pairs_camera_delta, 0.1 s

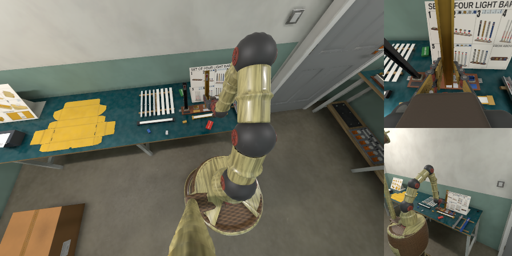R 119 -237 996, -18 -49 85, 98 -20 9, 29. Base. Head -9 64. Camera 1726, 0 -43 -90

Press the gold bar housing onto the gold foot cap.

position x=-50 y=-2 z=+13 rotation rx=+9.9 ry=-1.8 rz=+0.8 grip=-10 | base forward=+0 left=+0 turn_left=+0.0
